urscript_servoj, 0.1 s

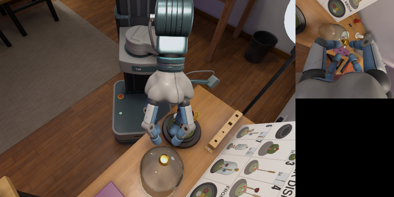R joints -61 80 1 100 -10 43 42, 609 40 285, 59 -6 -81, 50 -76 41, 42, tips 0 -31 157, 30 0 158, 0 30 158, -30 0 158. Torso joints 523. Base. Camera 790 -22 714, -56 5 -83, 7 100 1
servoj([-1.0716, 1.3923, 0.0243, 1.7410, -0.1788, 0.7510, 0.7330])
rq_move(188)
set_thumb([0.000, -0.031, 0.157])
set_index([0.030, 0.000, 0.158])
set_middle([0.000, 0.030, 0.158])
set_ring([-0.030, 0.000, 0.158])
set_torso([0.523])
set_base([0.000, 0.000, 0.0000])

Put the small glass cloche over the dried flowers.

servoj([-1.0702, 1.3895, 0.0355, 1.7434, -0.1763, 0.7363, 0.7289])
set_middle([0.000, 0.030, 0.157])
set_base([0.000, 0.000, 0.0002])
